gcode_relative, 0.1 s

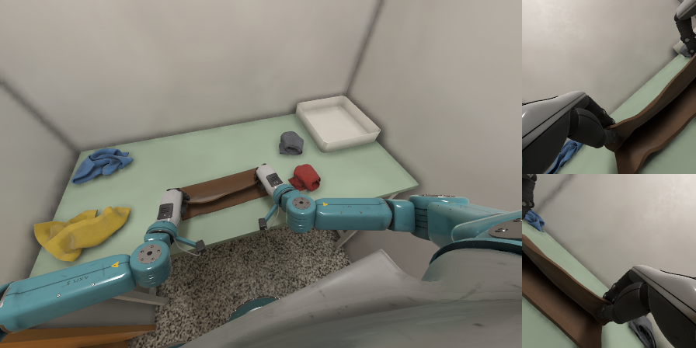R 484 -159 851, 58 6 -82, 82 2 58, 0, tips 14 36 125, 21 49 125, 2 48 126. L 492 78 854, 57 -16 -81, -80 15 -59, 0, tips 13 -40 125, 21 -50 125, 5 -50 126. Base. Head -22 52. Camera 138 -28 1356, 57 -23 -79, -38 -93 0

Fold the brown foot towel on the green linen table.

T1 G91 G1 X-1.8 Y-0.3 Z-5.9 A-0.4 B-0.2 C-0.3 S0.0
T2 G91 G1 X-2.1 Y0.7 Z-4.6 A-0.2 B-0.9 C0.3 S0.0
